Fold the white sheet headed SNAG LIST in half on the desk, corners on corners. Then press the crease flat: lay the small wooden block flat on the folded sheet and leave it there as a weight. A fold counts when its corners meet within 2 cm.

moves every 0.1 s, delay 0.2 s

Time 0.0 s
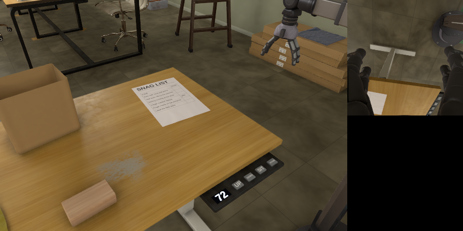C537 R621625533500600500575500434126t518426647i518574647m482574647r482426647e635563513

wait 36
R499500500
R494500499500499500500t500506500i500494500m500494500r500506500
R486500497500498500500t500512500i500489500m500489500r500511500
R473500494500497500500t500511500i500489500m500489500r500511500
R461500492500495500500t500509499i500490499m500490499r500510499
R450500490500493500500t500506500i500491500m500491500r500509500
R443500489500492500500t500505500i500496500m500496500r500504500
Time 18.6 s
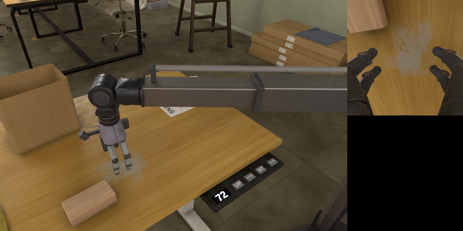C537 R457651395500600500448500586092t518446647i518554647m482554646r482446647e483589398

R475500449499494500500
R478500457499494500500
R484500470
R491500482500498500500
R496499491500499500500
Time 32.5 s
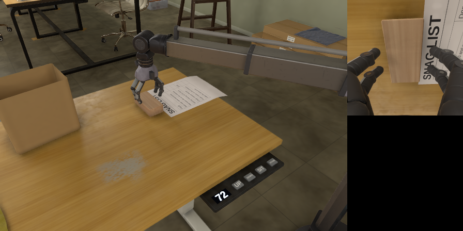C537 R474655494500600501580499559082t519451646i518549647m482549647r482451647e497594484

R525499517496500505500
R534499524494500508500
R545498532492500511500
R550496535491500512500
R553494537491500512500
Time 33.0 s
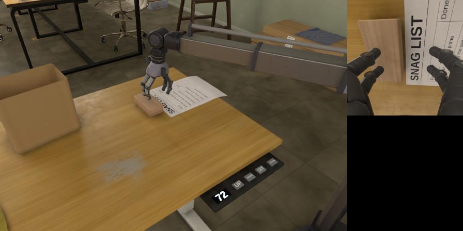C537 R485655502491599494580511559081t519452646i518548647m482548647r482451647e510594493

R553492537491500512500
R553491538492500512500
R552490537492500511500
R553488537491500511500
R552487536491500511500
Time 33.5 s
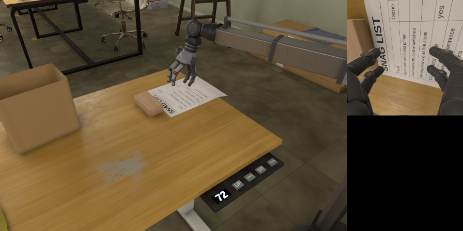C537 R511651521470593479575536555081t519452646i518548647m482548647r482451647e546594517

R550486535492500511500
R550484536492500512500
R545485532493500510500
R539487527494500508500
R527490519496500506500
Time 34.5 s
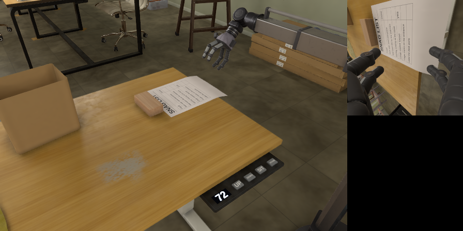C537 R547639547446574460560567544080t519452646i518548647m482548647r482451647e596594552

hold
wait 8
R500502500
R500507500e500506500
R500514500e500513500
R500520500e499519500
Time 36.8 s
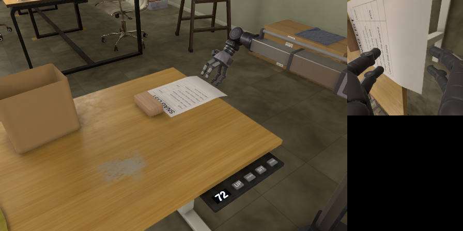C537 R547664547447575461561566545080t519452646i518548647m482548647r482451647e595616551

R500523500e501523501
R500517500e502520502
hold
hold
R500499500
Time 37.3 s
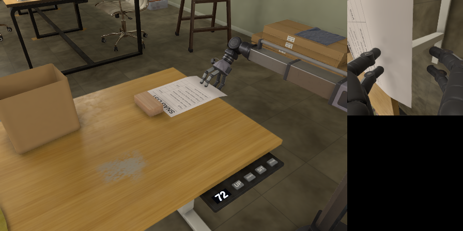C537 R547675547446574460560567544080t519452646i518548647m482548647r482451647e595628552

hold
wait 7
R497500499
R493501497500499500500t500502500i500498500m500498500r500503500
R491500495t500504500i500496500m500495500r500505500
R491499494i500496500
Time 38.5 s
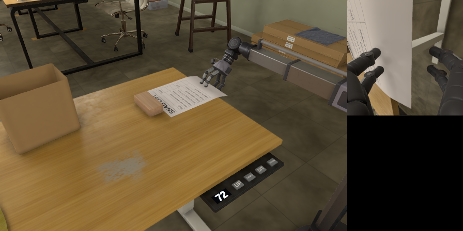C537 R547675547446574460560567544080t519452646i518548647m482548647r482451647e595629552

R492498494499500501500t500503500i500495500m500495500r500505500
R493498496499500501500t500503500i500495500m500495500r500505500
R496498498499500501500t500505500i500495500m500495500r500505500
R499498499499500501500t500505500i500495500m500495500r500505500
R501498500499500501500t500505500i500495500m500495500r500505500
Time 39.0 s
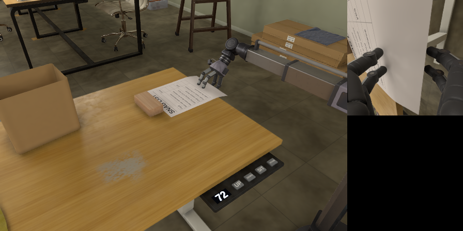C537 R543674544446574459559568544070t519457646i518543647m482542647r482458647e591629550

R501498500499500502500t500505500i500495500m500495500r500505500
R500498500t500505500i500495500m500495500r500505500
R500498500t500505500i500495500m500495500r500505500
R500498500500500501500t500504501i500495500m500495500r500505500
R500498500499500501500t500505501i500495500m500495500r500505500
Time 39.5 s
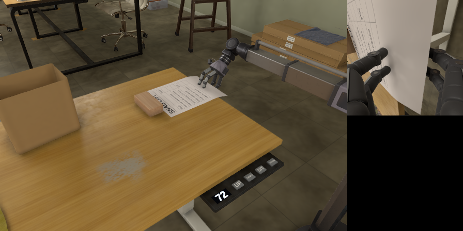C537 R542673544444572458557570543055t518465646i518535647m482535647r482465647e592629550

R500499500t500505500i500494500m500494500r500505500
R500498501499500501500t500506500i500494500m500494500r500505500
R500497500499500502500t500506500i500494500m500494500r500505500
Rt500506500i500494500m500494500r500505500
R500498500t500506500i500494500m500494500r500505500
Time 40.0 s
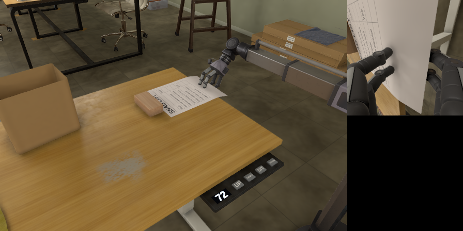C537 R542672544443570457556571542039t519473647i518527647m482527647r482472647e593629551

R500498500499500501500t500506500i500494500m500494500r500505500
R501498500t500506500i500494500m500494500r500505500
R501499500499500501500t500506500i500494500m500494500r500505500
R500498500t500506500i500494500m500494500r500505500
R500498500499500501500t500506500i500494500m500494500r500505500
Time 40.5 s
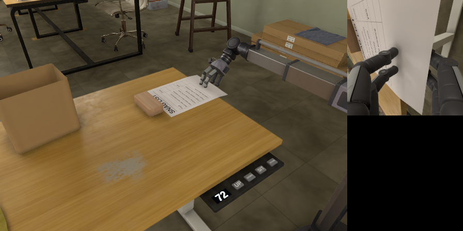C537 R542671544442568456555573541020t519483647i518519647m482518647r482480647e593629551

R500498500i500494500m500495500r500505500
R500498500499500501500r500506500
R500498500t500502499i500497499m500497499r500502499
R500498500500500501500t500514494i500482491m500482491r500517492
R500498500500500501500t500522488i500471483m500471483r500528484
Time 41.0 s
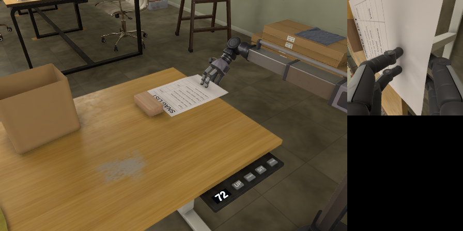C537 R542670544441567455554574540004t519490647i518510647m482510647r482487647e594629552

R500498500499500501500t500516492i500478488m500480489r500520490
Rt500511495i500484492m500486494r500514494
R501499501t500508496i500488494m500491496r500509496
Rt500506498i500491497m500494498r500506498
Rt500505498i500494497m500497498r500504498
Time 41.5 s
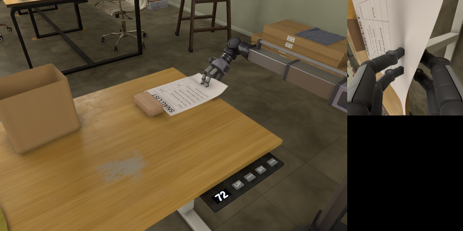C537 R542669544440565454552576539000t519493646i518508646m482505645r482491645e594629552

Rt500503499i500496498m500498499r500502499
Ri500496499m500499500r500502500
Rt500502499i500497499m500500501r500501500
R500498500i500498499m500501500r500500501
R500494500t500501500i500499500e500494499
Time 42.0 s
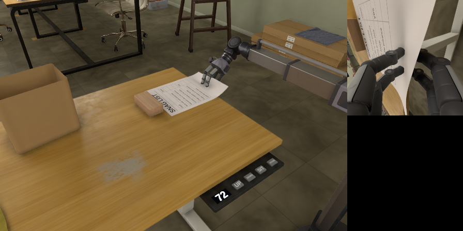C537 R542669544440565454552576539000t518493646i518508646m482505645r482490645e595629552

R500487500m500501500r500499500e500488499
R500481499e500481499
R500475499e501478500
R500471500e503477501
R500471501e502477501
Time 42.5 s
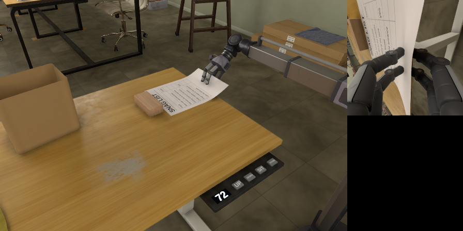C537 R542664544440565454552576539000t518493647i518508646m482507646r482490646e595624552

R500472500e502477501
R499472500e501477500
R500473500e501477499
R500473500e501477500
R500473500e501477499
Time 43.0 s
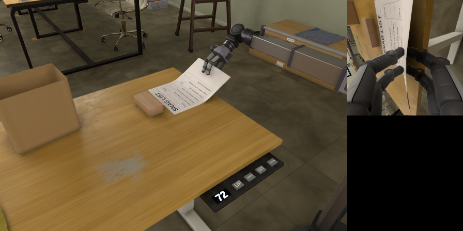C537 R542651544439564454551577538000t518493647i518508646m482507646r482489646e595612553

R500474500e501477499
R500474500e501477499
R500473500e501477499
R500475500e500477499
R500480500e499477498
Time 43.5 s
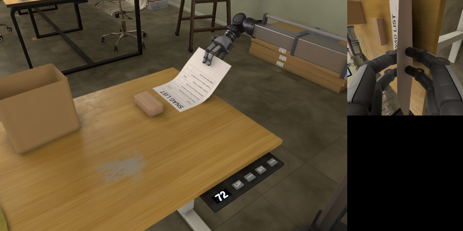C537 R542638544439564454551577538000t518493647i518508646m482507646r482489646e595599553

R500487500e499485498
hold
hold
hold
R496503497502501499500
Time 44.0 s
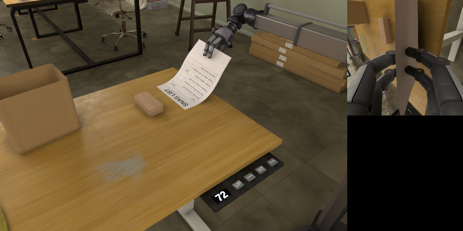C537 R542630544440565454553576539000t518493647i518508646m482507646r482489646e595590552

R491508493504501496500
R482516486506500492500
R474522482509500487500
R469524479511500485500
R469523478511500485500
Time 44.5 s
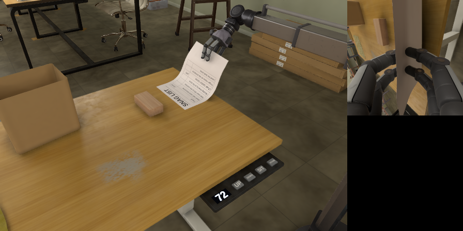C537 R539634541443571458557571542000t518493647i518508646m482507646r482489646e590590548

R469522477511500484500
R469519478512501484500
R468516478512501484500
R468513477511500484500
R467512477511500484500
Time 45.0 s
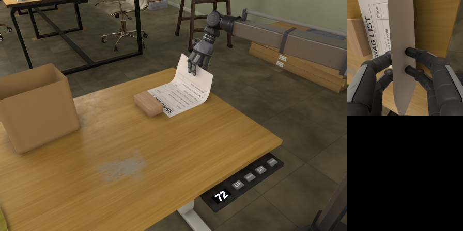C537 R524646530465590475573543554000t518493647i518508646m482507646r482489646e564590529

R467509477512500484500
R468506477512500484500
R468503477511500484500
R468500477511500484500
R467497477511500484500
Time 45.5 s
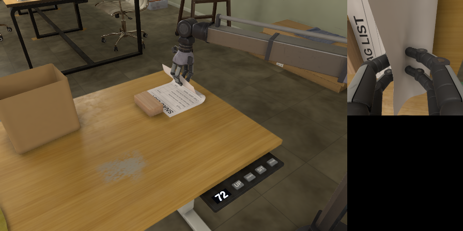C537 R508652519493600495580509559000t518492647i518508646m482507646r482489646e534590509

R468494477511500484500
R470492478511500485500
R477492483509500488500
R486494490505500493500
R494497496502500497500
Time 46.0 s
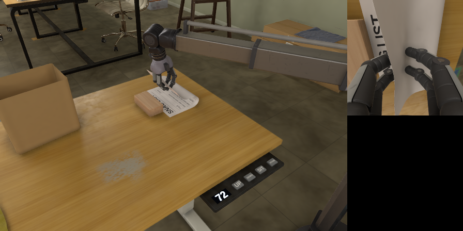C537 R492650507521597516578474557000t518493647i518508646m482507646r482489646e503590488

R498499498
hold
hold
hold
hold
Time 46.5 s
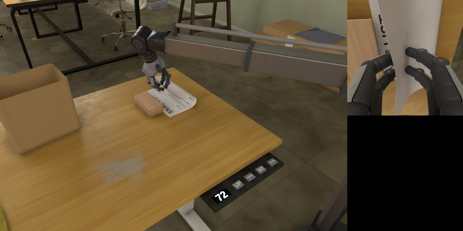C537 R489648504527594520576466556000t518493647i518508646m482507646r482489646e495590483

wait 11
R500504500e499505500
R500512500e499513500
R500521500e500519501
R500527500e501523502
R500529501e501524502
R500528500e500523501
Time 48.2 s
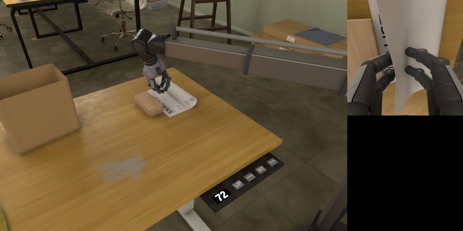C537 R489652504527594520576466556000t518492647i518508646m482507646r482489646e496594483

R500523500e498523499
R500515500i500499500e497516499
hold
hold
hold
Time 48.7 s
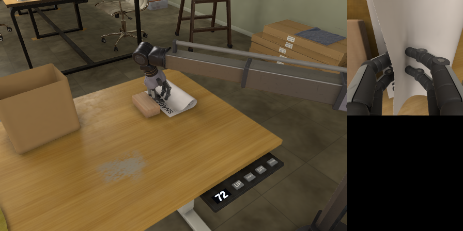C537 R489664505527594520576467556000t518492647i518508647m482507646r482490646e496606483

hold
R501504500496500504500
R501507500492499509500
R501508500490499513500t500499500i500501500m500502501r500499501
R498507498490500514500t500498500i500502500m500503501
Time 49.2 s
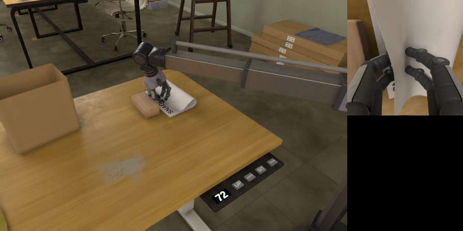C537 R489665504525595519577469556000t518492647i518508647m482507646r482490646e497606484

R497505497490500514500t500491500i500508500m500509501r500494501
R497503498490500514500t500495501i500502500m500503500r500498501
R497502498490500514500t500489501i500508500m500507500r500491501
R496500498490500514500t500491502i500507501m500505501r500492502
R495498497491500513500t500488500i500513501m500512501r500488500
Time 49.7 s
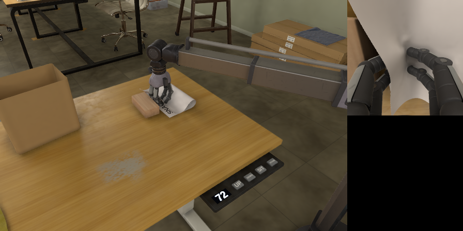C537 R488667503502600501580498560004t518490645i518511646m482511646r482490645e509606492

R494497497492500511500t500497500i500510502m500509502r500496500
R494497497494500508500t500495500i500514502m500514502r500494500
R496497498496500506500t500492500i500518501m500518501r500490500
R498498499496500505500t500488500i500522500m500522500r500486500
R500498501496500504500i500520499m500520499
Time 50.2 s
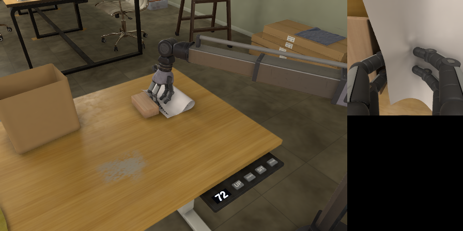C537 R486666502483598487578522558028t518478647i518522646m482522646r482480647e518606499

R501497502497500504500i500517500m500517500r500494500
R501497501497500505500t500501500i500505501m500505501r500501500
R501499501498500503500t500504499i500496501m500496501r500506499
R502501502500500500500t500505499i500492500m500492500r500507499
R501502502501500498500t500502500i500499501m500499501r500501500
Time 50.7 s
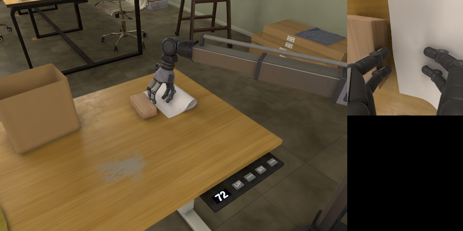C537 R485664501475595481576532557056t518467647i518539645m482538645r482467647e523606501

R502502501502500498500t500504501i500496501m500496501r500503501
R502502501502500498500i500496501m500496501r500502501
R502502501502500498500t500505500i500494500m500496500r500504500
R501502502501500497500m500496501r500504500
R501502501501500497500t500505500i500496501m500496501r500505500
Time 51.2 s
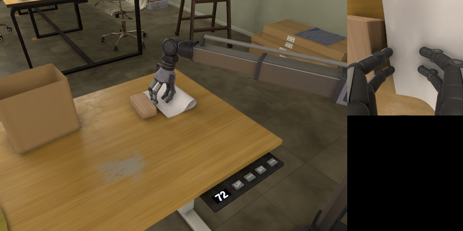C537 R486665502477596483577529557041t518473647i518531646m482530646r482473647e522606501

R501503501503500496500t500503500i500496501m500496501
R501503500504500495500t500504500i500496501m500495500r500505500
R500504500504500495500t500503500i500496500m500495500
R500503500504500495500t500505500i500496501m500496501r500505500
R500503500504500495500i500497501m500497501
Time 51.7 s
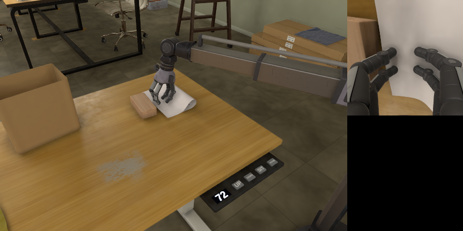C537 R487666503483598487578521558027t518479647i518522646m482522646r482479647e520606500

R500503500503500495500i500497501m500498501
R499503500503500495500t500503499i500498500m500498500r500505499
R498502499503500495500t500504499i500498500m500497500r500506498
R497502498505500492500i500499500
R497502498508500489500
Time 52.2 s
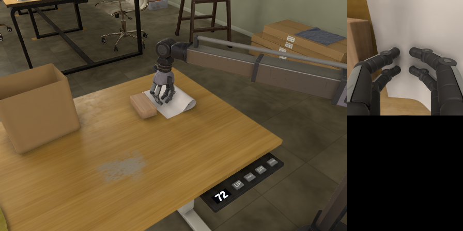C537 R488667504492600494580510559014t518485646i518515645m482514645r482484647e515606497

R497501498507500491500i500500501m500500501r500501500
Ri500501501m500500501r500499501
Rt500498501m500501500
R500501501i500501500r500498501
Ri500501500
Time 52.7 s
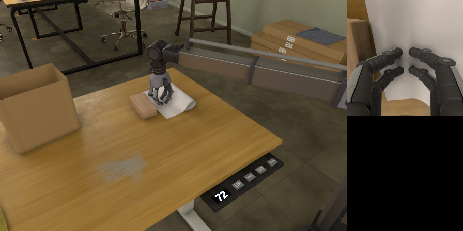C537 R488667503504600504580495560009t519489645i518514645m482514646r482490645e508606491

Rr500497502
Rt500498502
Ri500501501m500501501
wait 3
R501500502502500495500
R502500503505500492500
R503500503t500496501i500502500m500502500r500496501
R505500504t500495501m500502500r500495501
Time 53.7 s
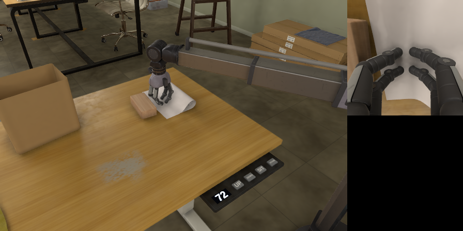C537 R488667503506600504580493560010t519489645i518515646m482514646r482489645e507606491

R505500505t500489501i500508500m500508500r500488501
R505500504t500494502i500503501m500503501r500493502
R504501504t500489502i500507501m500507501r500488502
R504501504t500490502i500503500m500504500
R504502504t500484502i500508500m500508500r500483502
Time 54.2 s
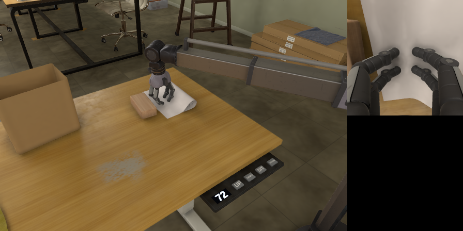C537 R490667505510599508580487559021t519483645i518520646m482520646r482483645e506606490

R504502504500500499500t500482502i500509500m500509500r500481501
Rt500483502i500507500r500481501
R500502501500500499500t500484502r500483502
Rr500485502
R497502499t499486503r500486503
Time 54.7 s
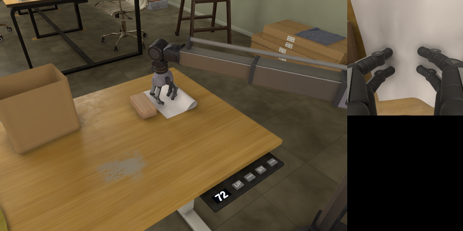C537 R492667506509599507580488559042t519472645i518530647m482529647r482472645e509606492

Rt500492502i500498499m500498499r500493502
Rt500497502r500498502
R496501498t500498502i500498500r500499502
R497498499t500498502m500498500r500499502e495496498
R498496500t500497501i500498500e496495499
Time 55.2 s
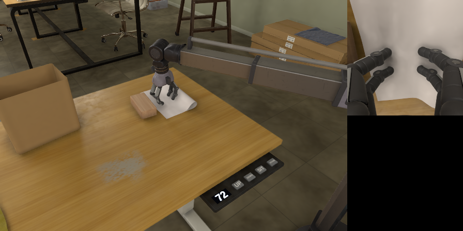C537 R492667506508599507580489559042t519472645i518529646m482529646r482472645e509606492

Rt500498501i500498500m500498500r500499501
hold
hold
hold
Rm500499500
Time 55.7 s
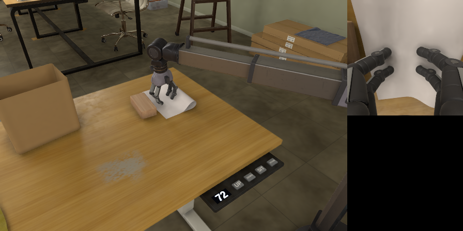C537 R491666506510599507580488559041t519470646i518527646m482527646r482471646e508605492

hold
R502500501498500502500
R503501502497500505500
R505501503496500506500
R506501504497500505500
R506501505497500503500
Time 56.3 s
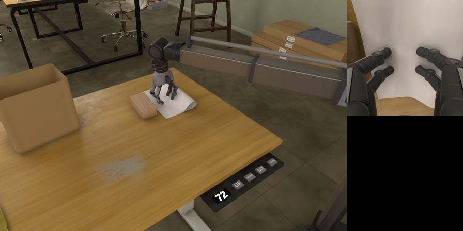C537 R492666507507600505580491559041t519470646i518527646m482526646r482471646e510605493

R505501504
R503501502499500501500
hold
hold
hold
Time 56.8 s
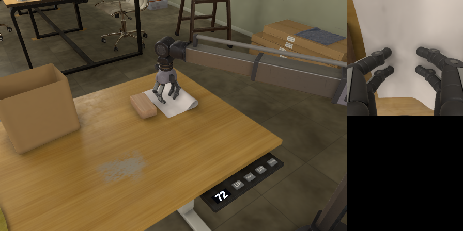C537 R494666508502600501580498560041t519470646i518527646m482526646r482471646e515605497

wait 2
R500499500
R500497500
R500493500e500493500
R500491500e500491500
R500494500t500499500i500504500m500505500r500498500
hold
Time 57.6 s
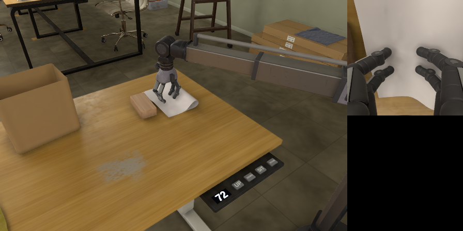C537 R494665508502600501580498560041t519470646i518527646m482526646r482471646e516604497

hold
hold
hold
R500499500504500494500t500499500i500501500r500499500
R500497500508500489500t500497500i500503500m500503500r500497500
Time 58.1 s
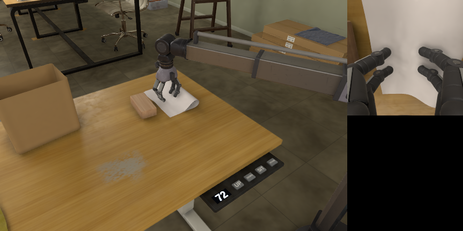C537 R494664508502600501580498560045t519469646i518530646m482531646r482469646e516602497

R499495499510500486500t500496500i500504500r500496500
R500494500510500487500
R500493501509500488500t500496500i500504500m500504500r500496500
R500493500507500489500
R501494501505500492500t500495500i500505500m500506500r500495500
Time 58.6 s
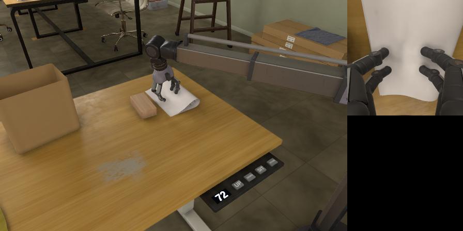C537 R495661509520597515578474558053t519466646i518534646m482534646r482466646e506602490

R502496501503500496500t500498500i500503500m500503500r500497500
R503498501502500498500t500495500i500506500m500506500r500494500
R502499501t500498500i500503500m500503500r500497500
R502501502499500501500t500494500i500506500m500506500r500494500
R503503503498500503500
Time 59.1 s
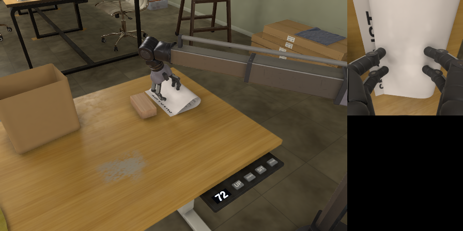C537 R496659509530593522575463555065t519460646i518540646m482540646r482460646e501602487

R503504503496500506500
R503506502495500508500
R503506502495500508500
R502504501495500506500
R502502501
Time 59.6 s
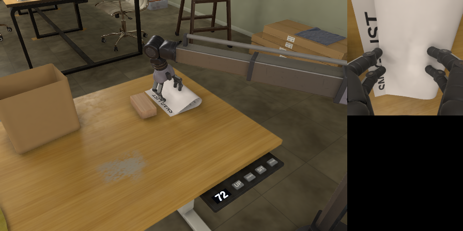C537 R497661511522596517577473557074t519455646i518545646m482545646r482455646e506602490

R503501502
R505501503
R505500504
R505500504
R504500504
